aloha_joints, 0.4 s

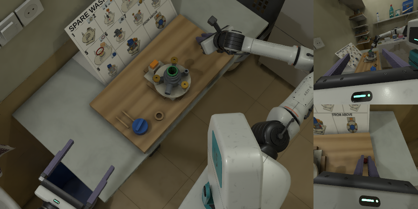R joints 114 101 -119 118 -123 60 47, 451 -531 60, 56 -22 -80, -36 -93 0, 15. L joints 39 38 -5 109 -60 76 -42, 432 108 328, 7 -100 -7, -99 -6 -9, 128. Torso joints 343. Camera 90 216 1493, 22 -28 -93, -81 -58 -2
[0.675, 0.665, -0.079, 1.904, -1.049, 1.320, -0.742, 1.00, 1.991, 1.766, -2.074, 2.061, -2.146, 1.048, 0.823, 0.12, 0.343]

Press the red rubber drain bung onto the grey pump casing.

[0.674, 0.665, -0.077, 1.905, -1.048, 1.320, -0.742, 1.00, 1.999, 1.773, -2.041, 2.068, -2.112, 1.073, 0.784, 0.00, 0.343]
